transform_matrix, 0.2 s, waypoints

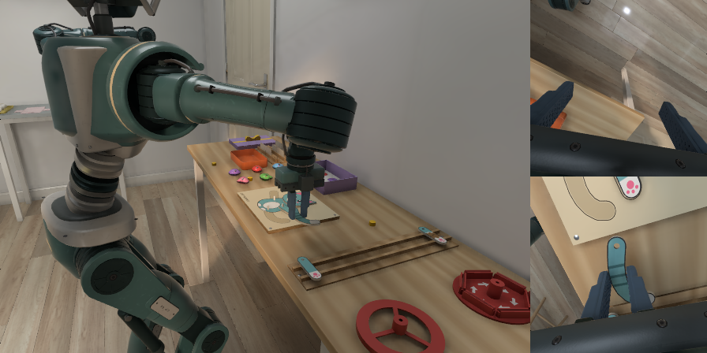R 333 -309 67, -1 0 -100, 94 -35 -1, 22. L 309 460 267, 0 0 -100, 0 100 0, 110. Base. Camera -223 -841 469, 60 71 -37, 77 -64 1
right matrix: 0.345 0.938 -0.010 0.333 0.938 -0.345 -0.004 -0.309 -0.007 -0.008 -1.000 0.067; gripper: 0.022
left matrix: -1.000 0.000 0.000 0.309 0.000 1.000 0.001 0.460 0.000 0.001 -1.000 0.267; gripper: 0.110
base: 0.000 0.000 0.000

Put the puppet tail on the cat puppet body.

right matrix: 0.354 0.935 -0.010 0.339 0.935 -0.354 -0.004 -0.257 -0.007 -0.008 -1.000 0.066; gripper: 0.017
left matrix: -1.000 0.000 0.000 0.309 0.000 1.000 0.000 0.460 0.000 0.000 -1.000 0.267
